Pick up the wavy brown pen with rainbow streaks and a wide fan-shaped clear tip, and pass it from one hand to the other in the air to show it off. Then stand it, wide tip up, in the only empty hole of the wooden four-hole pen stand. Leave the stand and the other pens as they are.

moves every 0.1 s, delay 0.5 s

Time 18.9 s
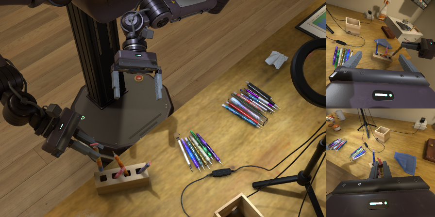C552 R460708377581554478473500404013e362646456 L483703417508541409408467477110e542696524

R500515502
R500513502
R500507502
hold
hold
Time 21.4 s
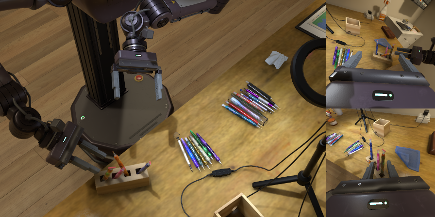C552 R458721377581554478473500404037e363650453 L483703417508541409408467477110e542696524

R479475507
R485481506
R491489504
R497495502
hold
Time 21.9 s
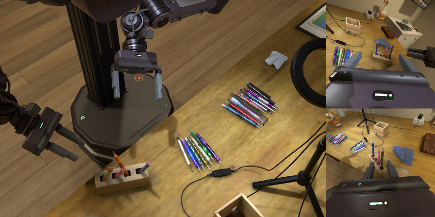C552 R445710381581554477473500404037e360638464 L483703417508541409408467477110e542696524

R500499501
hold
hold
hold
hold
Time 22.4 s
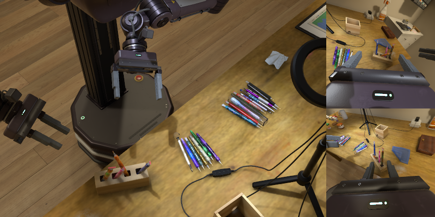C552 R438701383581554478473500404037e359634471 L483703417508541409408467477110e542696524

hold
hold
hold
hold
hold
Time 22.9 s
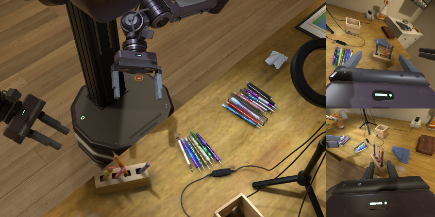C552 R438701383581554478473500404037e359634471 L483703417508541409408467477110e542696524

hold
hold
